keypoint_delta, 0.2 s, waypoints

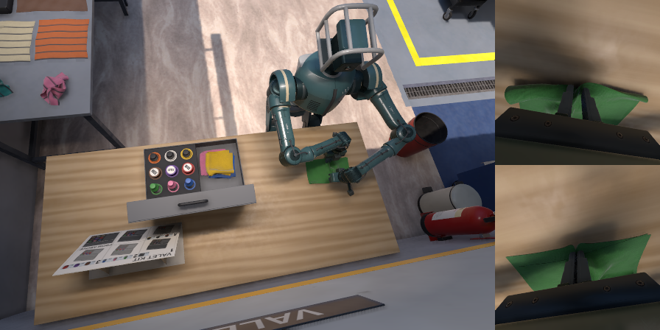R 582 1272 466, 3 98 -19, 99 0 16, 2. L 595 1265 359, -1 99 17, -100 1 -10, 17. Base. Camera 1287, 9 94 32, 99 -10 0

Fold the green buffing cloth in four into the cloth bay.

R500504500494500499503500501 L500500499491500499510500501 B500500500
